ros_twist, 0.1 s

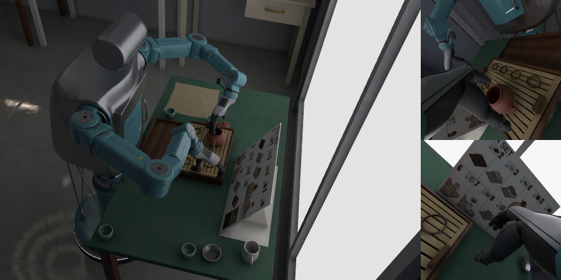R 479 -78 121, 0 0 -100, 100 -4 0, 69, tips 15 5 124, 21 88 125, 4 89 125. L 462 197 135, 2 -1 -100, 32 95 0, 96, tips 15 10 123, 21 -104 125, 4 -104 125. Base. Camera 602 -1047 1280, -9 70 -71, 97 21 8

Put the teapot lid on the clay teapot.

right_twist: {linear: {x: 0.000, y: 0.000, z: 0.000}, angular: {x: 0.00, y: 0.00, z: 0.00}}
right_gripper: {position: 0.069}
right_thumb: {thumb_x: 0.000, thumb_y: 0.000, thumb_z: 0.000}
right_index: {index_x: 0.000, index_y: 0.000, index_z: 0.000}
right_middle: {middle_x: 0.000, middle_y: 0.000, middle_z: 0.000}
left_twist: {linear: {x: 0.004, y: 0.151, z: 0.010}, angular: {x: 0.03, y: 0.00, z: 1.21}}
left_gripper: {position: 0.096}
left_thumb: {thumb_x: 0.000, thumb_y: 0.000, thumb_z: 0.000}
left_index: {index_x: 0.000, index_y: 0.000, index_z: 0.000}
left_middle: {middle_x: 0.000, middle_y: 0.000, middle_z: 0.000}
cmd_vel: {linear: {x: 0.000, y: 0.000}, angular: {z: 0.00}}
